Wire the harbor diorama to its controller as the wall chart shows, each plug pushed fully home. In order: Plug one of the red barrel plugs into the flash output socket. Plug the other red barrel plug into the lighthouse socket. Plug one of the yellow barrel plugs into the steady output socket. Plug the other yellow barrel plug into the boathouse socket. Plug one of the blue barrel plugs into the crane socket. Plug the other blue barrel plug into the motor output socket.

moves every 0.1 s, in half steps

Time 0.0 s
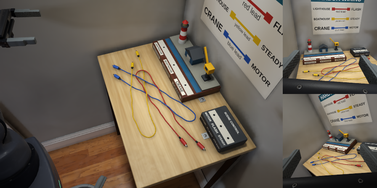C555 R496603272537507593587534463110e425544192 L421608392599507513512507401110e381544339

L500500498500500500460
L513500493499502504460
L532502486498504509460
L556506473499508518500
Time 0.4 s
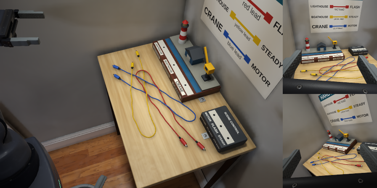C555 R496603272537507593587534463110e425544192 L425608391599511510510506401096e376544334

L582514460497514529460
L601520453499518539460
L605530452500518543460
L608538449500520545465
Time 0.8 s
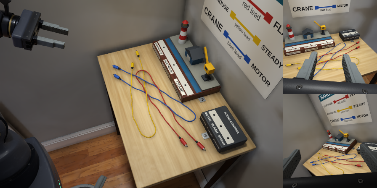C555 R496603272537507593587534463110e425544192 L443612383594534500497506400045e369544324

L608542449500520543500
L607544450501522540500
L607548450505522540500
L605550450507522535500
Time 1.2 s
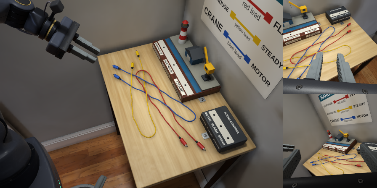C555 R496603272537507593587534463110e425544192 L465621373579560487480504402025e375544332

L603550450506522531500
L601554451505522528500
L601556451506522523500
L601558451506524519500
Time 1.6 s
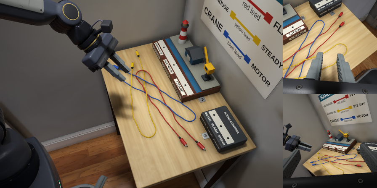C555 R497603272537507593587534463110e425544192 L489634362561576477462503407025e392545346

L597556451505524513500
R498498498 L597560451504524509500
L597562451501522506500
L597564451498522500500
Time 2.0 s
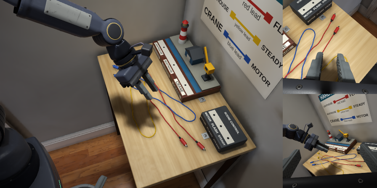C555 R497603272537507593587534463110e424544192 L510646352551580469447501415025e416551355

L594566450497524496500
L594568450495526493500
L590566450492526491500
L586570451488524490500
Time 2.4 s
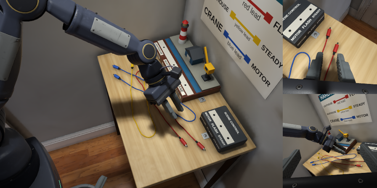C555 R497603272537507593587534463110e424544192 L530660342548576457433501426025e438565362

L581568452488524488500
L564560462490518490500
L543546472493512493500
L519526484
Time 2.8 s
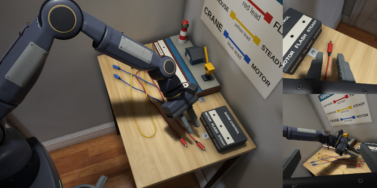C555 R497603272537507593587534463110e424544192 L542671335547571447425500434025e452581365

L505512493
hold
hold
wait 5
L508504486500502500500
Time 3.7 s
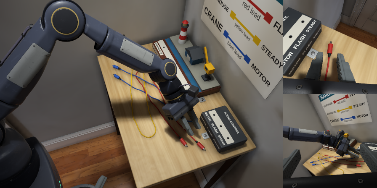C555 R497603272537507593587534463110e424544192 L542672335547570447425500434025e453583366

L518512474500504500500
L524528465500506500500
L526540465500508500500
L518544474
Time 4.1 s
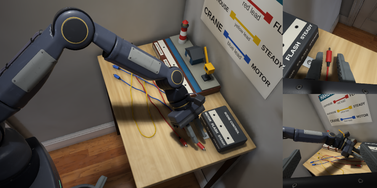C555 R497603272537507593587534463110e424544192 L547677329544570445422500437025e459588363

L509540484
L503528493
L500520498
hold
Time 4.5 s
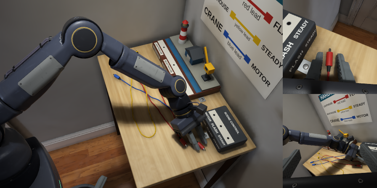C555 R497603272537507593587534463110e424544192 L549684327544570444422500438025e462594362

L498502500
hold
hold
L500500500500500500475
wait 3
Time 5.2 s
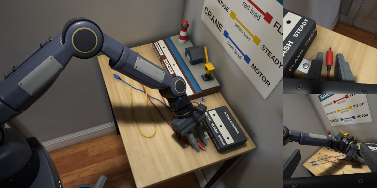C555 R497603272537507593587534463110e424544192 L549685327544570444422500438022e462594363

hold
hold
hold
hold
L498478498
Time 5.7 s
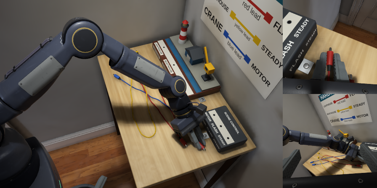C555 R497603272537507593587534463110e424544192 L549685327544570444422500438012e462594362

L498452500504502497500
L503428504517514483500
L505422507531528470500
L508426511542538464500
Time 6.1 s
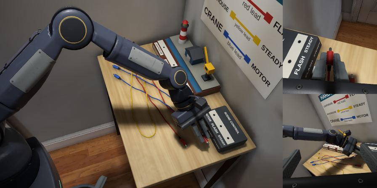C555 R497603272537507593587534463110e424544192 L549672328547571448417516447012e458585361

L508440511544542463500
L508452513546542465500
L509460515548542464500
L511468514549544466500
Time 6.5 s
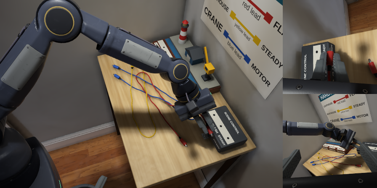C555 R497603272537507593587534463110e424544192 L552662330551575458415550485012e454577359

L510472512549544468500
L510476512549544470500
L510480512548544473500
L511484514550544472500
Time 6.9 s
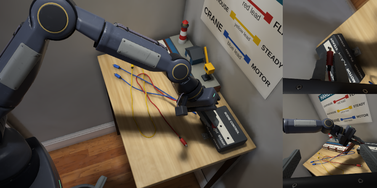C555 R497603272537507593587534463110e424544192 L554657333556577468430564532012e453574357

L511486514550544472500
L513490514552546474500
L513494514552546476500
L515498514552544476500
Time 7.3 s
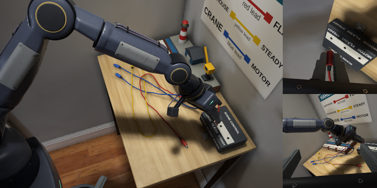C555 R497603272537507593587534463110e424544192 L557655337561576478463552577012e452574357

L515502514552542476500
L515508514555542479500
L516516511556542481500
L520526510556540481500
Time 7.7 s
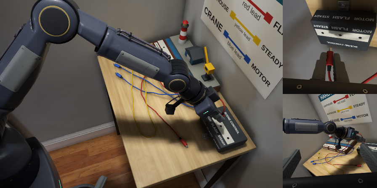C555 R497603272537507593587534463110e424544192 L561658339567573488497519598012e454574355

L520538510550534485500
L520542507533522490500
L515540503
L508524500
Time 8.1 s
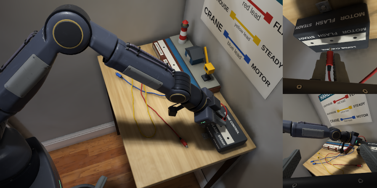C555 R497603272537507593587534463110e424544192 L565666341570571493510500599012e460579351

hold
hold
hold
hold
L498502502
